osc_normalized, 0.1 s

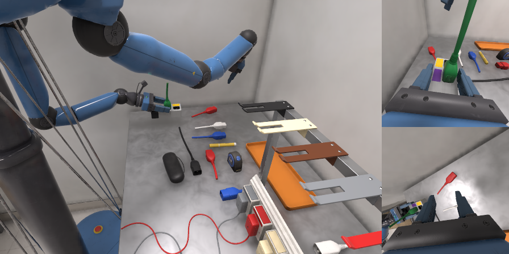R 716 -248 1034, 11 44 -89, 45 -82 -35, 48. L 518 -40 908, 63 -71 -30, -76 -63 -11, 59. Base. Camera -264 -654 1441, 71 43 -56, 53 -85 1

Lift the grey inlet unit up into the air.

[0.007, 0.012, -0.009, 0.000, 0.000, 0.000, -0.03, 0.130, -0.049, 0.034, 0.058, -0.075, -0.025, -0.05, 0.000, 0.000, 0.000]
